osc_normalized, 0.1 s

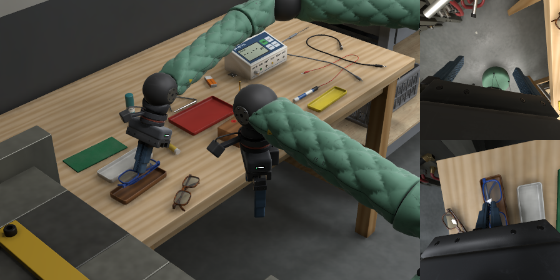R 1029 -29 67, 32 33 -89, 71 -70 0, 5. L 783 298 217, 0 0 -100, 0 -100 0, 110. Camera 962 1388 1097, -7 -83 -56, -99 10 -2

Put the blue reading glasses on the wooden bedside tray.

[0.001, -0.001, -0.007, 0.000, 0.000, 0.000, 1.00, 0.003, -0.002, -0.001, 0.000, 0.000, 0.000, -1.00]
